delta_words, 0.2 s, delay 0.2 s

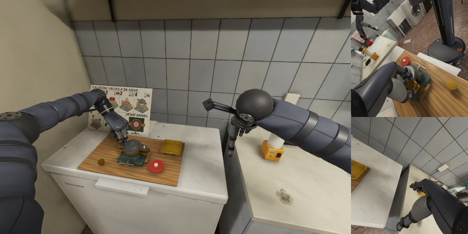R 201 333 379, 0 100 0, 40 0 91, 96, tips 15 -12 123, 21 106 124, 4 106 125, -13 107 122, -28 104 102. L -270 442 515, 0 100 0, -85 0 53, 19, tips 15 -29 124, 25 -61 126, 7 -63 125, -10 -40 61, -21 -39 55. Base. Camera 554, 0 52 86, 100 0 0

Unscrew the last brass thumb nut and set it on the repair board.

R left 1 L right 0 ccw 40 close 15t504474491i496514495m499512495r500499497l500500497 B500500500
